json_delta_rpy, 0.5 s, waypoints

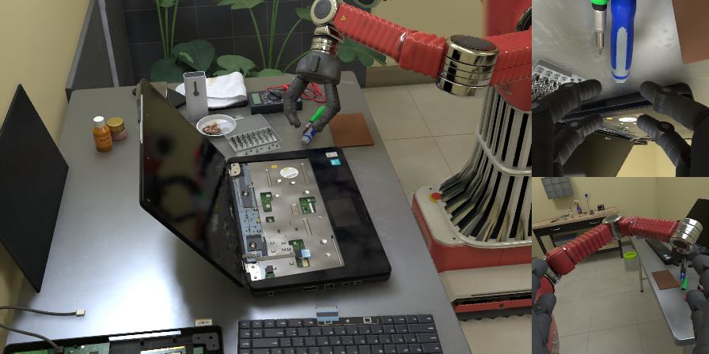R 393 -113 1067, 6 99 -12, 99 -8 -13, 126, tips 18 -74 147, 18 74 147, -18 74 147, -18 -74 147. L 677 316 804, 31 57 -77, -88 48 0, 34, tips 18 25 146, 18 -25 147, -18 -25 147, -18 25 147. Camera 861 1524 1582, -6 -80 -60, -100 10 -3

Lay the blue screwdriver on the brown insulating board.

{"right": {"position": {"x": -0.1, "y": -0.1, "z": 0.1}}, "left": {"position": {"x": 2.4, "y": 3.8, "z": -28.0}, "rotation": {"roll": -0.2, "pitch": 0.0, "yaw": -0.2}, "thumb": {"thumb_x": 0.0, "thumb_y": 0.6, "thumb_z": -0.1}, "index": {"index_x": 0.0, "index_y": 0.1, "index_z": 0.0}, "middle": {"middle_x": 0.0, "middle_y": -1.6, "middle_z": 0.1}, "ring": {"ring_x": 0.0, "ring_y": -0.1, "ring_z": 0.0}}}
